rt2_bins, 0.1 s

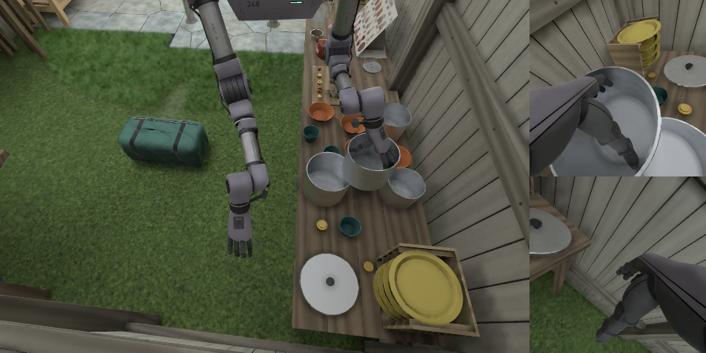R 606 -118 980, 0 -1 -100, 100 0 0, 96, tips 15 -12 123, 26 105 124, 5 106 125, -16 106 122, -40 102 103. L 360 318 1080, 6 -23 -97, -70 -70 12, 96, tips 14 13 121, 29 -131 106, 5 -132 107, -19 -131 103, -44 -121 86. Base. Camera 883 -50 1867, -51 0 -86, 3 100 -2

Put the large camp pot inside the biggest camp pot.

0 128 128 128 128 128 128 0 128 128 128 128 128 128 128 128 128 128 128 128 128 128 128 128 128 128 128 128 128 0 128 128 128 128 128 128 128 128 128 128 128 128 128 128 128 130 105 132
